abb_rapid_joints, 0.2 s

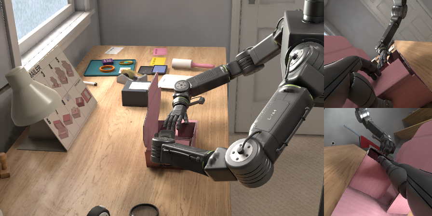R joints 35 40 -56 74 125 -60 -84, 461 -111 765, -13 50 -86, 15 86 48, 25, tips 49 87 62, 22 120 82, 4 129 86, -14 121 82, -33 103 72. L joints 37 50 -60 92 130 -44 -85, 466 105 826, 7 -53 -85, -12 84 -53, 51, tips 12 -7 105, 20 -71 105, 5 -71 106, -8 -34 56, -18 -33 50. Torso joints 702. Base. Camera 227 1391 1590, 18 -89 -43, -98 -19 -2
T_ROB_R: MoveAbsJ [34.8,39.6,-55.6,74.0,125.3,-60.4,-84.3], vmax, fine, tool0;
T_ROB_R: g_MoveTo 25.4;
T_ROB_R: Set_thumb [49.1,86.5,62.2];
T_ROB_R: Set_index [22.3,120.2,81.7];
T_ROB_R: Set_middle [3.8,128.9,85.5];
T_ROB_R: Set_ring [-14.4,121.1,82.2];
T_ROB_R: Set_little [-33.4,102.8,71.7];
T_ROB_L: MoveAbsJ [37.4,49.8,-60.0,92.0,130.2,-44.4,-85.4], vmax, fine, tool0;
T_ROB_L: g_MoveTo 51.3;
T_ROB_L: Set_thumb [12.5,-7.0,104.6];
T_ROB_L: Set_index [19.7,-70.6,105.2];
T_ROB_L: Set_middle [5.3,-71.1,105.5];
T_ROB_L: Set_ring [-8.0,-34.0,55.6];
T_ROB_L: Set_little [-17.8,-32.7,50.2];
Set_torso [701.7];
Set_base [0.0,0.0,0.0];

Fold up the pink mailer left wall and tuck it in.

T_ROB_R: MoveAbsJ [35.1,38.6,-56.2,71.7,125.4,-61.6,-83.9], vmax, fine, tool0;
T_ROB_R: g_MoveTo 25.6;
T_ROB_R: Set_thumb [47.8,86.4,63.2];
T_ROB_R: Set_index [22.2,120.2,81.6];
T_ROB_R: Set_middle [3.8,128.4,85.3];
T_ROB_R: Set_ring [-14.4,121.2,82.1];
T_ROB_R: Set_little [-34.9,99.5,75.2];
T_ROB_L: MoveAbsJ [48.2,48.5,-70.1,95.1,115.7,-43.1,-68.6], vmax, fine, tool0;
T_ROB_L: g_MoveTo 50.4;
T_ROB_L: Set_thumb [12.5,-8.4,104.6];
T_ROB_L: Set_index [20.0,-70.1,105.2];
T_ROB_L: Set_middle [5.5,-71.6,104.9];
T_ROB_L: Set_ring [-8.1,-34.4,55.6];
T_ROB_L: Set_little [-17.9,-33.0,49.6];
Set_base [-0.1,0.0,0.0];
